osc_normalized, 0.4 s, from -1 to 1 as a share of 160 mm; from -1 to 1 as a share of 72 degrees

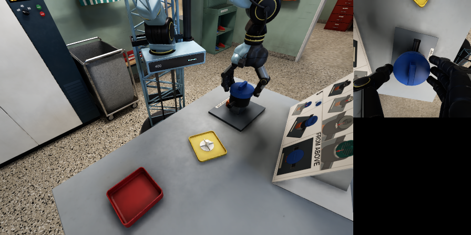R 565 212 132, 0 0 -100, -83 -56 0, 96, tips 0 -61 176, 30 50 178, 0 59 178, -30 52 178. Camera 1043 -196 505, -72 18 -67, 30 95 -6

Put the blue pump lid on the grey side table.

[0.000, 0.001, 0.000, 0.000, 0.000, 0.000, -0.37, 0.000, 0.002, 0.001, 0.000, 0.033, 0.000, 0.000, 0.001, 0.001, 0.000, 0.025, 0.000]
